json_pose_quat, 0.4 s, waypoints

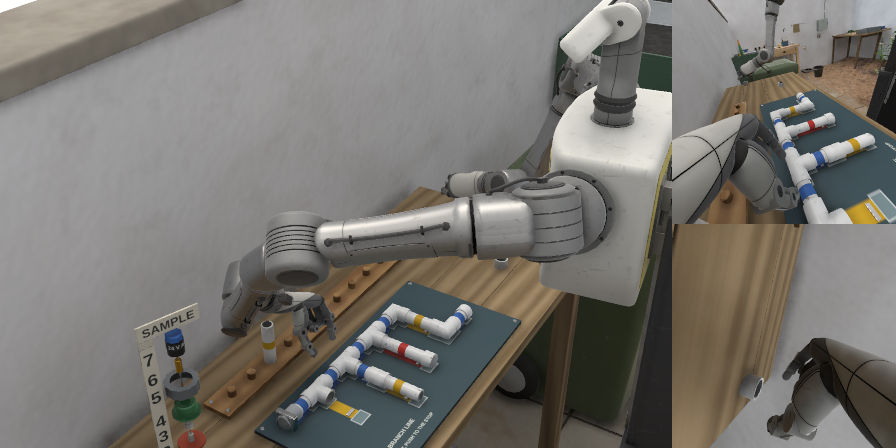R 525 -660 62, 33 -82 -48, 93 37 0, 37, tips 13 14 134, 17 87 135, 7 47 80, -11 44 72. L 552 119 97, -40 6 -91, 14 99 0, 29, tips 14 -20 134, 16 -82 136, 6 -47 80, -11 -43 71. Base. Camera -135 1336 1245, 40 -75 -52, -89 -45 -4
{"right": {"position": [0.525, -0.660, 0.062], "rotation": [0.423, 0.480, 0.713, -0.287], "gripper": 0.037, "thumb": [0.013, 0.014, 0.134], "index": [0.017, 0.087, 0.135], "middle": [0.007, 0.047, 0.080], "ring": [-0.011, 0.044, 0.072]}, "left": {"position": [0.552, 0.119, 0.097], "rotation": [0.208, -0.069, -0.976, -0.015], "gripper": 0.029, "thumb": [0.014, -0.020, 0.134], "index": [0.016, -0.082, 0.136], "middle": [0.006, -0.047, 0.080], "ring": [-0.011, -0.043, 0.071]}, "base": [0.000, 0.000, 0.000]}

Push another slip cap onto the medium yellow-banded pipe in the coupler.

{"right": {"position": [0.526, -0.661, 0.028], "rotation": [0.428, 0.479, 0.710, -0.289], "gripper": 0.026, "thumb": [0.014, 0.021, 0.134], "index": [0.017, 0.080, 0.135], "middle": [0.007, 0.047, 0.081]}, "left": {"position": [0.552, 0.082, 0.068], "gripper": 0.017, "thumb": [0.015, -0.028, 0.135], "index": [0.016, -0.073, 0.136], "ring": [-0.011, -0.043, 0.070]}}
